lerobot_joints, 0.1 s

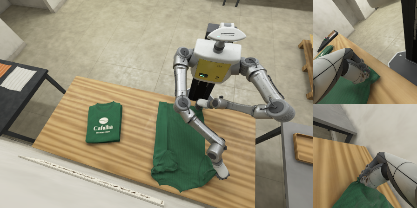R joints 86 8 -81 54 70 -42 29, 777 196 67, 5 5 -100, 72 69 7, 0, tips 17 42 134, 26 53 135, 4 52 135, -11 51 132. L joints 102 43 -127 142 17 -15 55, 315 -5 40, 0 0 -100, 29 96 0, 0, tips 18 -47 133, 26 -57 136, 6 -51 133, -11 -56 131. Torso joints 641. Base. Camera 939 -128 1220, -42 -18 -89, -28 96 -6
{"right_j1.pos": 85.8, "right_j2.pos": 7.7, "right_j3.pos": -80.8, "right_j4.pos": 54.2, "right_j5.pos": 70.2, "right_j6.pos": -42.2, "right_j7.pos": 28.6, "right_grip.pos": 0, "right_thumb_x.pos": 17.1, "right_thumb_y.pos": 41.8, "right_thumb_z.pos": 134.2, "right_index_x.pos": 25.6, "right_index_y.pos": 52.7, "right_index_z.pos": 135.3, "right_middle_x.pos": 4.1, "right_middle_y.pos": 51.7, "right_middle_z.pos": 134.6, "right_ring_x.pos": -11.3, "right_ring_y.pos": 50.9, "right_ring_z.pos": 131.7, "left_j1.pos": 101.9, "left_j2.pos": 42.6, "left_j3.pos": -127.5, "left_j4.pos": 141.9, "left_j5.pos": 17.2, "left_j6.pos": -15.3, "left_j7.pos": 54.9, "left_grip.pos": 0, "left_thumb_x.pos": 18.1, "left_thumb_y.pos": -47.3, "left_thumb_z.pos": 132.6, "left_index_x.pos": 25.6, "left_index_y.pos": -57.5, "left_index_z.pos": 136.4, "left_middle_x.pos": 5.6, "left_middle_y.pos": -51.5, "left_middle_z.pos": 133.1, "left_ring_x.pos": -11.2, "left_ring_y.pos": -56.0, "left_ring_z.pos": 131.5, "t1.pos": 641.0, "forward.pos": 0.0, "left.pos": 0.0, "turn_left.pos": 0.0}

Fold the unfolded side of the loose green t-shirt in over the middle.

{"right_j1.pos": 85.8, "right_j2.pos": 7.7, "right_j3.pos": -80.8, "right_j4.pos": 54.2, "right_j5.pos": 70.2, "right_j6.pos": -42.2, "right_j7.pos": 28.6, "right_grip.pos": 0, "right_thumb_x.pos": 22.4, "right_thumb_y.pos": 83.8, "right_thumb_z.pos": 111.0, "right_index_x.pos": 17.9, "right_index_y.pos": 29.2, "right_index_z.pos": 122.7, "right_middle_x.pos": 5.6, "right_middle_y.pos": 39.9, "right_middle_z.pos": 127.8, "right_ring_x.pos": -11.3, "right_ring_y.pos": 51.0, "right_ring_z.pos": 131.8, "left_j1.pos": 101.0, "left_j2.pos": 43.0, "left_j3.pos": -126.9, "left_j4.pos": 142.0, "left_j5.pos": 17.1, "left_j6.pos": -15.9, "left_j7.pos": 55.5, "left_grip.pos": 24, "left_thumb_x.pos": 14.1, "left_thumb_y.pos": -26.2, "left_thumb_z.pos": 133.6, "left_index_x.pos": 25.7, "left_index_y.pos": -70.5, "left_index_z.pos": 135.4, "left_middle_x.pos": 5.6, "left_middle_y.pos": -72.5, "left_middle_z.pos": 136.1, "left_ring_x.pos": -11.2, "left_ring_y.pos": -72.0, "left_ring_z.pos": 131.5, "t1.pos": 641.0, "forward.pos": -0.1, "left.pos": 0.0, "turn_left.pos": 0.0}
